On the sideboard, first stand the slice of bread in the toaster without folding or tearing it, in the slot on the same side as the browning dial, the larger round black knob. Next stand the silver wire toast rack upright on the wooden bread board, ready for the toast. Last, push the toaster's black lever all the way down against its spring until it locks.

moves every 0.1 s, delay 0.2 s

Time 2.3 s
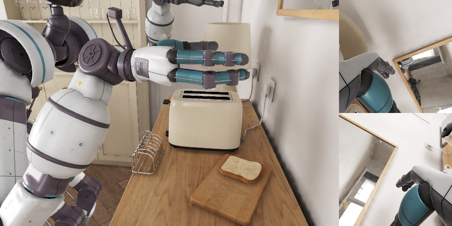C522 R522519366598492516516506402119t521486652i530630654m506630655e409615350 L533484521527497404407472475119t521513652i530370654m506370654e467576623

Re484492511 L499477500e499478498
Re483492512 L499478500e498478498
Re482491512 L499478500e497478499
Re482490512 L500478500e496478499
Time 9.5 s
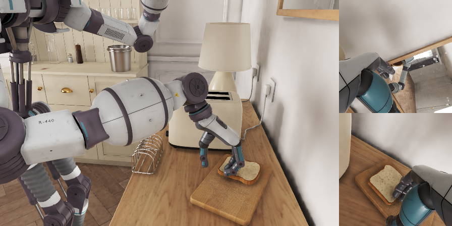C522 R532609410489599503596512476046t522525653i530591654m506591654e418558351 L533449521527497404407471475119t521514652i530370654m506370654e456539618

R478500488
R479500488
R478501488
R478501489
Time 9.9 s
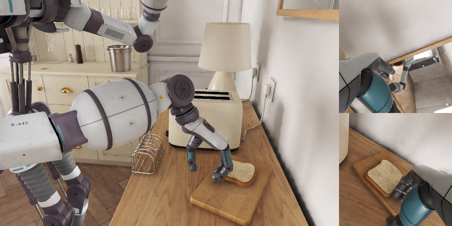C522 R522608405489599503596511476046t522525653i530591654m506591654e409556345 L533448521527497404407471475119t521514652i530370654m506370654e456539618

R477500488
R477500488
R477501490e480488486
R478503491
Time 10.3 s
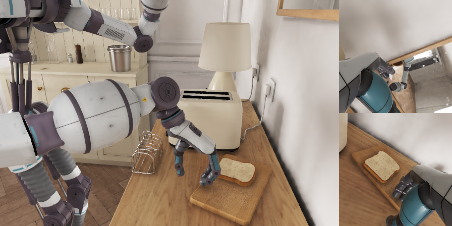C522 R513608400489599503596511476046t522525653i530591654m506591654e400553339 L533448521527497404407471475119t521514652i530370654m506370654e456539618

R477504491
R477506491
R478507491
R478508492
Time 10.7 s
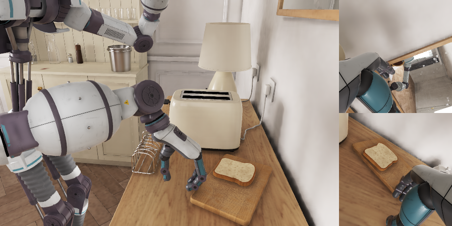C522 R503610396489599503596512476046t522525653i530591654m506591654e391549334 L533449521527497404407471475119t521514652i530370654m506370654e456539618

R477506492500497500500
R477503492500493500500
R477501491500490501500
R476500491501489501500
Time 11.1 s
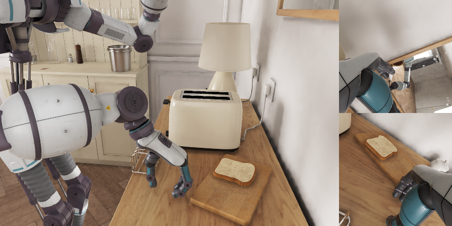C522 R493612392489599502597511479046t522525653i530591654m506591654e382544329 L533449521527497404407471475119t521514652i530370654m506370654e456539618

R476500491501488500500
R476500492500488500500
R476501493500488500500
R476500493501488501500
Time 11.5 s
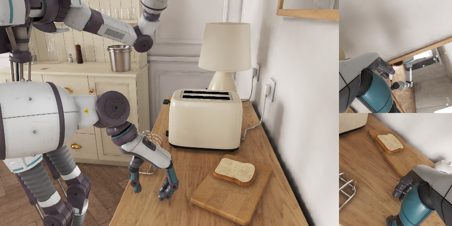C522 R483612389488599500599512495046t522525653i530591654m506591654e373534324 L533448521527497404407471475119t521514652i530370654m506370654e456539618

R476501494501488501500
R478500495500488500500
R485500497500492500500
hold
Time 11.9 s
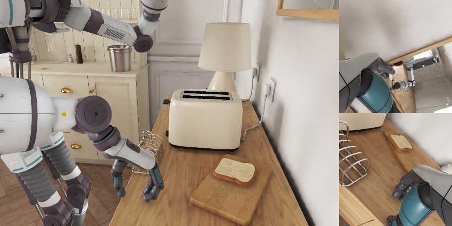C522 R473612386488599498598512513046t522525653i530591654m506591654e365523320 L533448521527497404407471475119t521514652i530370654m506370654e456539618

R500501500501500501500
hold
hold
R519488503500502500500
